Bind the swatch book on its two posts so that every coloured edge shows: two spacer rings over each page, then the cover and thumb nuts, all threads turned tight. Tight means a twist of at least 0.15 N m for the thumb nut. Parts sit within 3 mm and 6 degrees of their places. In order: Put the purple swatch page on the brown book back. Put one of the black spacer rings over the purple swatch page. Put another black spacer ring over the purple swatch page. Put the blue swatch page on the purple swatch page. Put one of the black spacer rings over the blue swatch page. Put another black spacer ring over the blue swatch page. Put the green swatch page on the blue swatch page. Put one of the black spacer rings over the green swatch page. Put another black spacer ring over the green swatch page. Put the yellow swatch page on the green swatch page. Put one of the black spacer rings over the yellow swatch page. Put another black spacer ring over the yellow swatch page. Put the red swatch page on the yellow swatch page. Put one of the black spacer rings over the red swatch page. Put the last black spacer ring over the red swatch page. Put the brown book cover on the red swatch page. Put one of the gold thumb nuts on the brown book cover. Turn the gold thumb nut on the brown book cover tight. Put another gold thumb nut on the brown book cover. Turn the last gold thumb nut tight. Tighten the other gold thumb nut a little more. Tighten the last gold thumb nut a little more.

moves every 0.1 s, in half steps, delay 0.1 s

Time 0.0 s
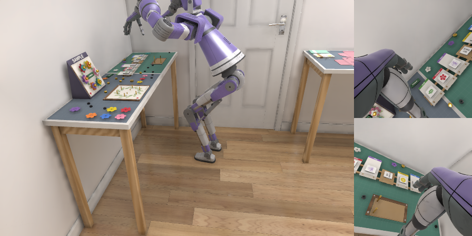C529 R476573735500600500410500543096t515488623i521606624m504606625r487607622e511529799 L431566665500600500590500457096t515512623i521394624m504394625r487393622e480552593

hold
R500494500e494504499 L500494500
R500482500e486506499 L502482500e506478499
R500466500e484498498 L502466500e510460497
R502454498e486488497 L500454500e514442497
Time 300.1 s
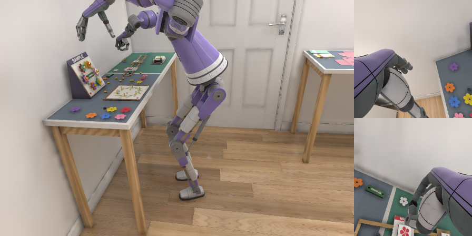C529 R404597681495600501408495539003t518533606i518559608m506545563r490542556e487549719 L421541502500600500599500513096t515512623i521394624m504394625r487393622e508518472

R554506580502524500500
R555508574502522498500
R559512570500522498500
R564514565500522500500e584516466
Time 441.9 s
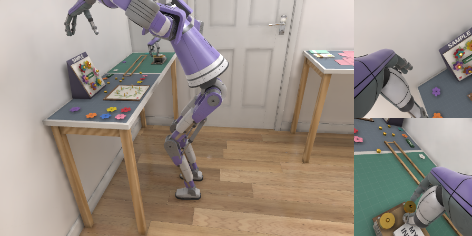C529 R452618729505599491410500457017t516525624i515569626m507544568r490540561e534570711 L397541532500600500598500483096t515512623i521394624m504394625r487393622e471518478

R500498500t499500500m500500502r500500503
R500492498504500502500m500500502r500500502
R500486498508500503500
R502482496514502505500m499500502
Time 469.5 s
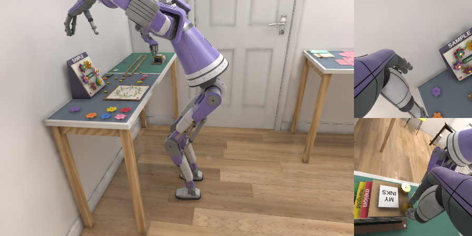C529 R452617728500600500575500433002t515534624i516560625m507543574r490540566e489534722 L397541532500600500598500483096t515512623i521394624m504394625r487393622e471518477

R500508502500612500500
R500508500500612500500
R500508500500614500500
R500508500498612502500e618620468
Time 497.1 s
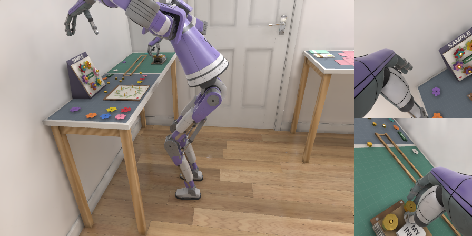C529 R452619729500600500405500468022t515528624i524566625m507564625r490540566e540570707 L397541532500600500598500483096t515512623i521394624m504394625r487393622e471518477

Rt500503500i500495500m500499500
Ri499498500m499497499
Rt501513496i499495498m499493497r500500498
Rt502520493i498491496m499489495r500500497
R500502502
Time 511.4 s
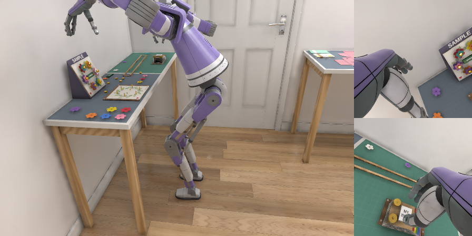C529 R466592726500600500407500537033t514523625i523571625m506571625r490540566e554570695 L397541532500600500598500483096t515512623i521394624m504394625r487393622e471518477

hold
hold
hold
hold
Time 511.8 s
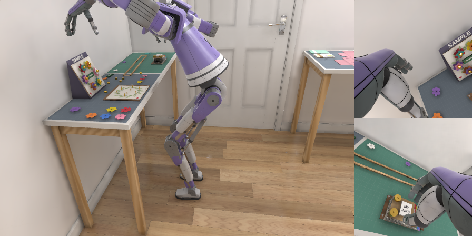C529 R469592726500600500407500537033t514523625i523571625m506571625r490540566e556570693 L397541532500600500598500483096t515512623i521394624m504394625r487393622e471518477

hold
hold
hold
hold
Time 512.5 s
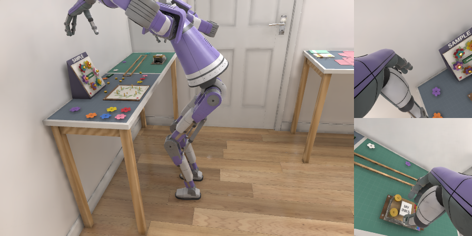C529 R469592726500600500407500537033t514523625i523571625m506571625r490540566e556570693 L397541532500600500598500483096t515512623i521394624m504394625r487393622e471518477

done
